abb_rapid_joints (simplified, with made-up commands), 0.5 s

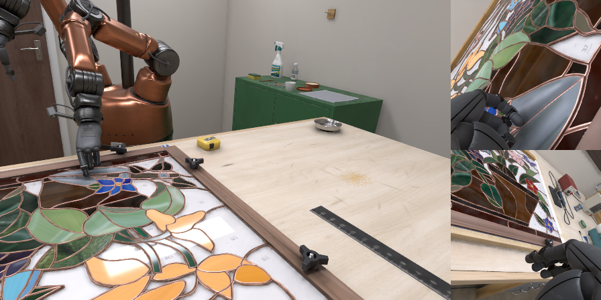R joints -24 26 -4 103 -56 32 58, 534 -58 184, 0 0 -100, 100 0 0, 81, tips 13 -10 103, 18 89 104, 3 90 105, -11 90 102. L joints -39 75 -70 93 -107 -20 161, 605 228 3, 0 -1 -100, -84 -55 0, 27, tips 13 -12 91, 13 -66 92, 5 -37 58, -9 -35 51. Torso joints 152. Camera 1188 677 351, -91 -18 -38, -22 97 6
T_ROB_R: MoveAbsJ [-23.9,26.0,-4.0,103.3,-56.2,32.2,58.1], v10, fine, tool0;
T_ROB_R: g_MoveTo 80.6;
T_ROB_R: Set_thumb [12.5,-10.3,103.3];
T_ROB_R: Set_index [17.8,89.0,104.3];
T_ROB_R: Set_middle [3.3,89.6,105.3];
T_ROB_R: Set_ring [-10.6,89.9,102.2];
T_ROB_L: MoveAbsJ [-39.2,74.7,-70.4,92.7,-107.1,-20.4,160.6], v10, fine, tool0;
T_ROB_L: g_MoveTo 26.5;
T_ROB_L: Set_thumb [13.0,-12.4,91.2];
T_ROB_L: Set_index [13.2,-66.1,91.6];
T_ROB_L: Set_middle [5.0,-37.0,57.7];
T_ROB_L: Set_ring [-8.7,-34.6,51.3];
Set_torso [152.0];

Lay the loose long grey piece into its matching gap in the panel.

T_ROB_L: MoveAbsJ [-39.9,74.5,-70.6,93.3,-107.1,-20.4,160.6], v10, fine, tool0;
T_ROB_L: g_MoveTo 26.0;
T_ROB_L: Set_thumb [13.0,-12.8,91.2];
T_ROB_L: Set_index [12.6,-65.2,91.4];
T_ROB_L: Set_middle [5.0,-36.9,61.8];
T_ROB_L: Set_ring [-8.7,-33.8,54.5];
